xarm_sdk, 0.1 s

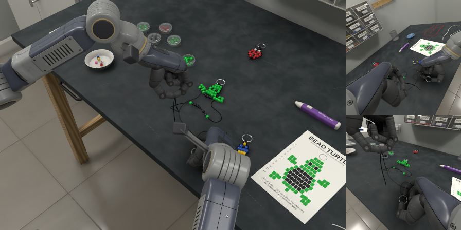R 501 3 11, -13 48 -87, 97 26 0, 10, tips 18 29 107, 18 64 109, 6 44 67, -10 41 60, -21 40 55. L 522 92 120, -9 -23 -97, -89 45 -2, 0, tips 17 -41 107, 19 -51 107, 7 -45 63, -10 -43 56, -22 -42 51. Camera 130 -332 711, 45 49 -75, 71 -70 -4
right.set_servo_cartesian([500.8, 3.0, 11.2, 180.0, -30.0, 105.0])
right.set_gripper_position(92)
right.move_thumb(17.6, 28.5, 106.9)
right.move_index(17.7, 64.0, 108.9)
right.move_middle(6.2, 43.8, 67.0)
right.move_ring(-10.0, 41.5, 60.1)
right.move_little(-21.1, 40.4, 54.7)
left.set_servo_cartesian([522.0, 91.5, 119.8, -178.6, -14.5, -117.1])
left.set_gripper_position(0)
left.move_thumb(17.3, -41.0, 106.5)
left.move_index(19.3, -50.7, 107.4)
left.move_middle(6.9, -44.5, 62.7)
left.move_ring(-10.0, -43.2, 56.0)
left.move_little(-22.0, -42.1, 50.7)

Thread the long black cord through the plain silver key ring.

right.set_servo_cartesian([500.7, -7.4, 13.2, 180.0, -30.0, 105.0])
right.set_gripper_position(0)
right.move_thumb(17.5, 30.9, 105.5)
right.move_index(18.4, 59.4, 106.9)
right.move_middle(6.2, 43.8, 66.6)
right.move_ring(-10.1, 41.5, 59.4)
right.move_little(-20.7, 40.5, 54.3)
left.set_servo_cartesian([520.0, 64.0, 119.6, -178.9, -19.4, -111.3])
left.set_gripper_position(1)
left.move_thumb(18.4, -47.2, 103.3)
left.move_index(20.2, -45.9, 104.6)
left.move_middle(6.9, -44.5, 63.1)
left.move_ring(-10.2, -42.7, 55.8)
left.move_little(-21.5, -41.7, 50.8)
